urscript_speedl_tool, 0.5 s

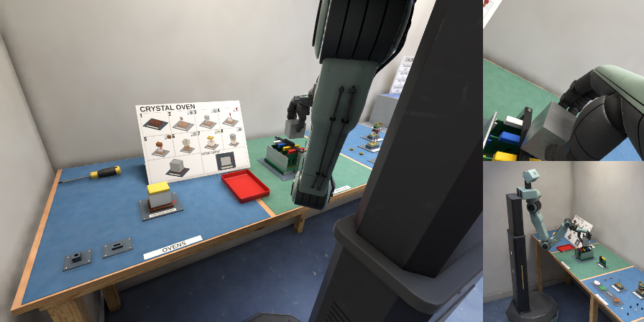R 244 280 906, 1 96 26, -19 -26 95, 51, tips 19 20 149, 31 89 150, 9 90 150, -14 51 67. Base. Camera 483, 3 46 89, 100 -6 0

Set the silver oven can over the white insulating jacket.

speedl(in_tool([0.265, 0.003, -0.026, 0.03, 0.02, -0.08]), a=5)
rq_move(176)
set_thumb([0.000, 0.000, 0.000])
set_index([0.000, 0.000, 0.000])
set_middle([0.000, 0.000, 0.000])
set_ring([0.000, 0.000, 0.000])
set_base([0.000, 0.000, 0.000])
